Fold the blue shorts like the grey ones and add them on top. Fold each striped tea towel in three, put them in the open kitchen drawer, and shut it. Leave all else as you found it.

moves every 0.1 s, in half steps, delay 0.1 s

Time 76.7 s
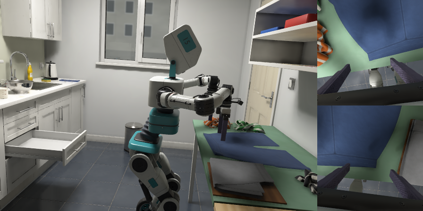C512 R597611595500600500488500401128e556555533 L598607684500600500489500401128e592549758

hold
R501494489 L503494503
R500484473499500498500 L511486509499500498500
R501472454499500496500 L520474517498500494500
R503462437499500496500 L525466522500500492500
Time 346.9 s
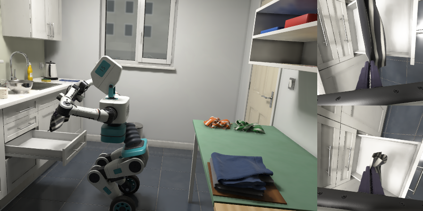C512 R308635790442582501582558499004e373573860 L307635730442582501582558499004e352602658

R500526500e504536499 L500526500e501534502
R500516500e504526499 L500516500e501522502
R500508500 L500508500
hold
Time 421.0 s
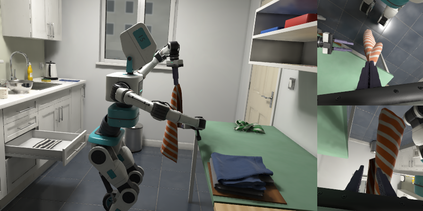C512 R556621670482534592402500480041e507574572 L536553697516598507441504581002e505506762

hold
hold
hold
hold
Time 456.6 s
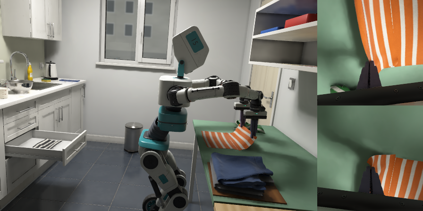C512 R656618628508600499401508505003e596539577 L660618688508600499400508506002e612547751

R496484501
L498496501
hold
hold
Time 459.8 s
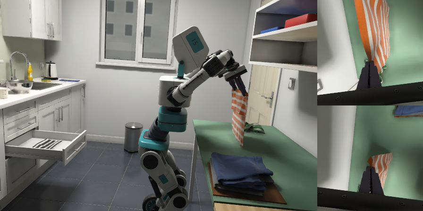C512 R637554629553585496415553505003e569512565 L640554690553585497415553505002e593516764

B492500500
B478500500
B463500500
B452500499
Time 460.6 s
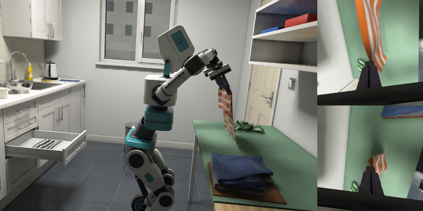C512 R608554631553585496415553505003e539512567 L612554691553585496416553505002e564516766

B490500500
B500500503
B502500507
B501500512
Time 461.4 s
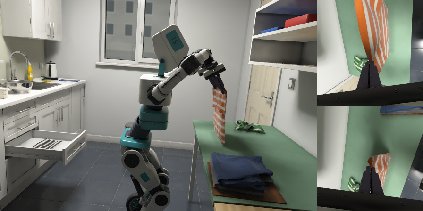C512 R607554638553585500415553500003e545512571 L607554699553585500415553500002e555516771

B499500537
R501500502 B499500541
B500500545
L501500502 B500500549
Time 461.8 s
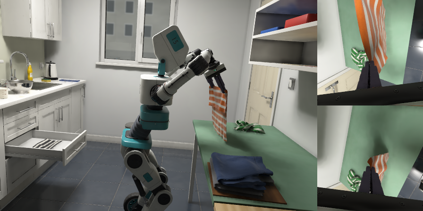C512 R610554652552585506416553490003e557512579 L603554712553585506416553490002e542516778

R500500500 B500500553
B500500557
B500500561
R500500500502498499500 B500500565
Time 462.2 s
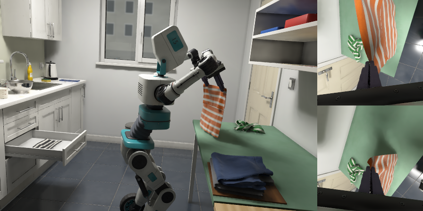C512 R613554673551585514418553476003e572512592 L596554731551585515419553476002e524516786

B500500568
B500500571
B500500573
B500500576
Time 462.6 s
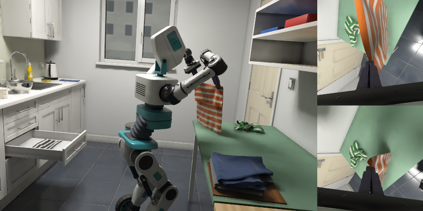C512 R610554698546585526425553460003e589512611 L582554752547585525425553460002e499516790

L498500501 B500500578
B500500580
R499500502 L498500501500498500500 B500500582
B500500583
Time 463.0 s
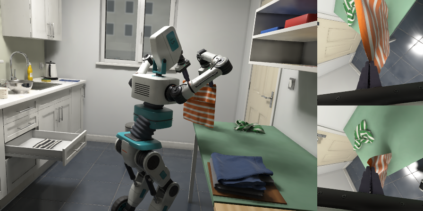C512 R601554727539585536437553443003e601512637 L560554771540585535437553443002e471516789

B500500584
B500500585
B500500586
B500500587
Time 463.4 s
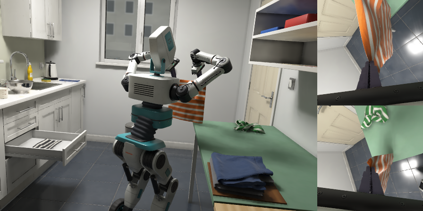C512 R584554754528585545454553429003e607512667 L533554786529585544454553429002e442516781

B500500587
B500500586
B500500585
B500500584
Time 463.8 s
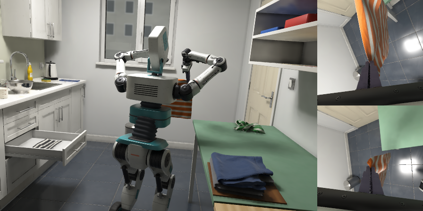C512 R560554776516585551474553419003e605512698 L503554794516585550475553419002e416516764

B500500583
B500500582
B500500580
B500500578
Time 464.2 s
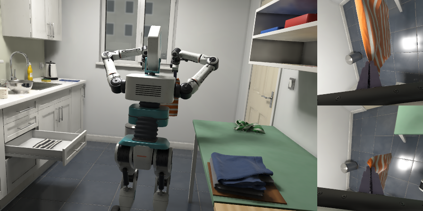C512 R533554790503585553495553415003e596512726 L472554793503585553496553415002e396516743

R502498499 B500500576
B500500573
B500500570
B500500568
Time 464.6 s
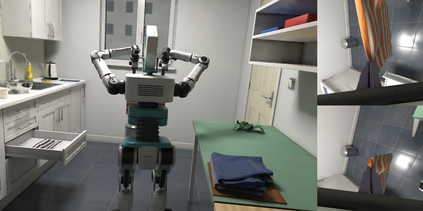C512 R506554797490585552515553416003e582512748 L446554786491585552515553417002e383516721

B500500565
B500500561
L501500502 B500500557
R502500499 B500500553
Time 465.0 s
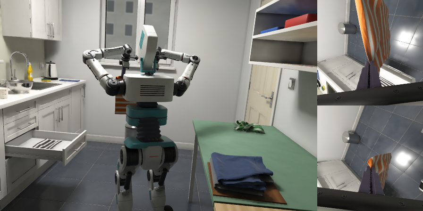C512 R482554798481585549530553421003e567512764 L425554776481585550531553421002e377516700

B500500549
B500500545
B500500541
B500500537
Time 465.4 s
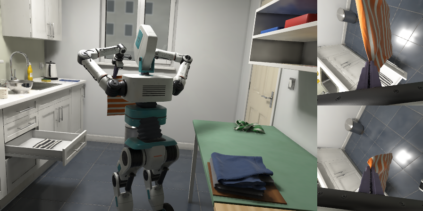C512 R464554795474585546542553426003e554512774 L411554765474585546542553426002e375516684

L502498499 B500500532
B500500527
R502500501 B500500522
B500500517
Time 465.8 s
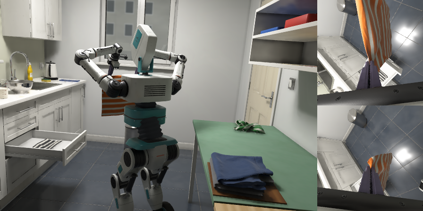C512 R453554792469585543548553430003e545512779 L404554758470585544549553431002e374516674

R502500501500502500500 L501500502 B500500512
B500500508
R500500500
B506500500
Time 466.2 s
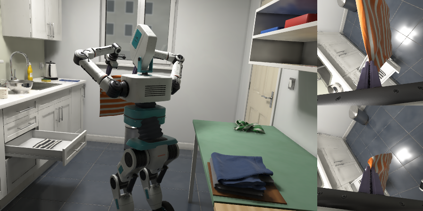C512 R450554791468585543550553432003e542512780 L401554755468585543551553432002e375516671

B515500499
B525500500
B534500501
B542500500
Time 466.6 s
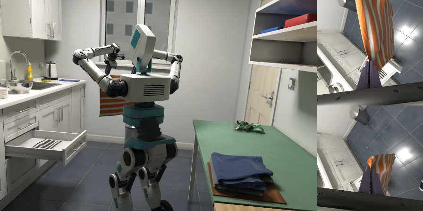C512 R445554797468585543550553432003e537512788 L397554761468585543551553432002e369516679

B549500500
B556500500
B561500500
B565500500
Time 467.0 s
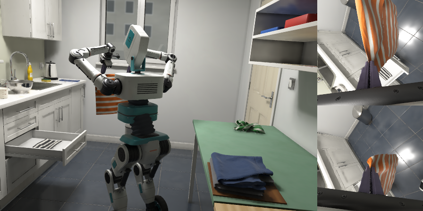C512 R432554815468585543550553432003e523512807 L383554779468585543551553432002e355516698

L500502500500502500500 B567500501
B568500501
B567500500
B566500500
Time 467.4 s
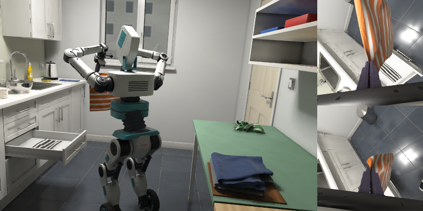C512 R414554839468585542550553432003e505512831 L365554803469585543550553432002e337516722

B563500500
B558500500
B552500500
B545500500
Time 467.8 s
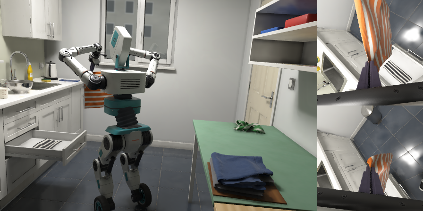C512 R398554861468585542550553432003e489512852 L349555824469585543551553432002e321516743

B537500500
B528500500
B519500500
B510500500
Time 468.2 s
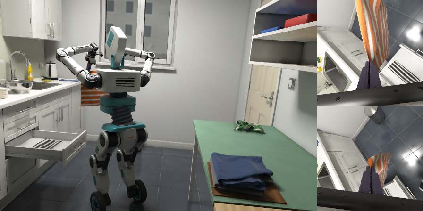C512 R389554873468585542550553432003e481512863 L340555836469585543551553432002e313516753

B503500503
B500500511
B499500522
B500500532
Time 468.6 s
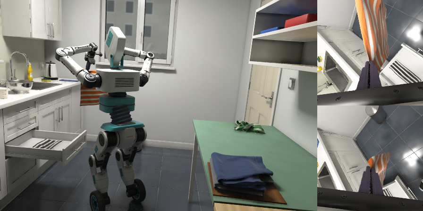C512 R386554873467585542552553433003e478512865 L338554835468585542552553433002e313516750

R498500499 L498500499 B500500542
L498500499500498500500 B501500551
B500500559
B500500566
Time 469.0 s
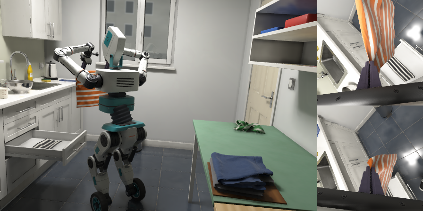C512 R370554866462585537560553440003e461512871 L328554822462585537561553441002e316516733

R500500500500498500500 B500500571
L499498498 B500500575
B500500578
R499500498 B500500579
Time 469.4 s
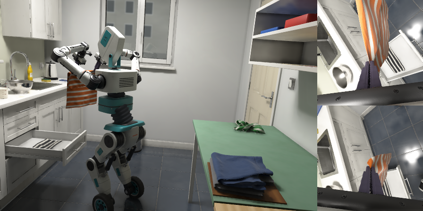C512 R348554850455585527572553456003e435512875 L316554799455585528572553456002e324516708

B500500578
B500500577
B500500574
B500500568
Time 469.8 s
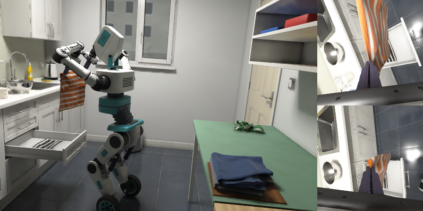C512 R328554828450585516581553474003e407512873 L310554771449585517581553474002e339516685

B500500562
B500500555
R501498502 B500500546
B500500537
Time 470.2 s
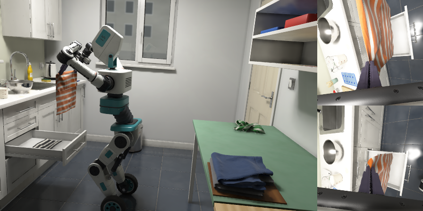C512 R317554809448585507584553489003e388512868 L310554749447585507584553489002e352516671

L501500502 B500500527
R501500502 B500500516
R501500504 L499500502
hold
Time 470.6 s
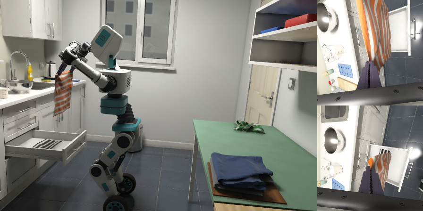C512 R314554801447585503585553495003e382512866 L311554741447585503585553495002e357516667

hold
hold
hold
L500500500
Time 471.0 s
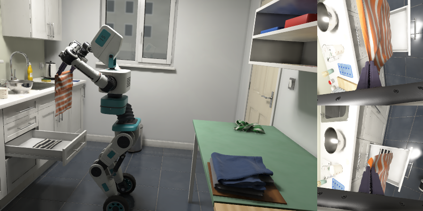C512 R314554802447585503585553495003e382512866 L310554741447585503585553495002e357516667

hold
hold
hold
hold
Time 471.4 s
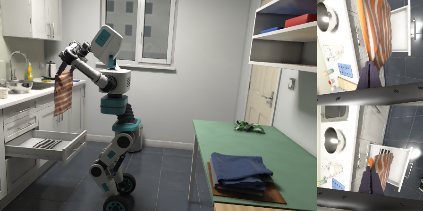C512 R314554802447585503585553495003e382512866 L310554741447585503585553495002e357516667

hold
hold
hold
hold
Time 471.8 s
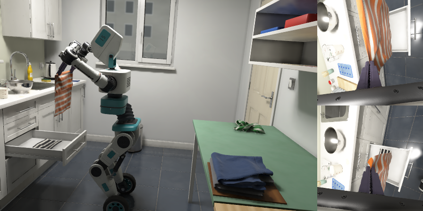C512 R314554802447585503585553495003e382512866 L310554741447585503585553495002e357516667

hold
hold
hold
hold
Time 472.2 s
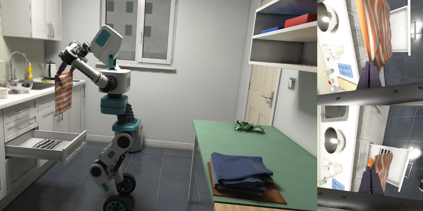C512 R314554802447585503585553495003e382512866 L310554741447585503585553495002e357516667

hold
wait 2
R500504500 L500504500
R500512500e500512500 L500512500e500512500
R500522500e500524500 L500522500e500524500
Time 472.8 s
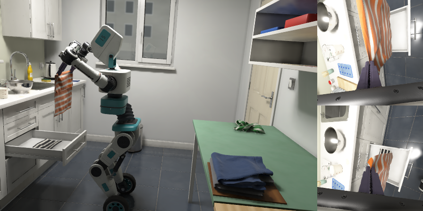C512 R314555802447585503585553495003e382513866 L310555741447585503585553495002e357517667

R500532500e500534500 L500532500e500534500
R500538500e500538500 L500538500e500538500
R500546500e501542502 L500546500e499542498
R500550500e499544502 L500550500e499544498
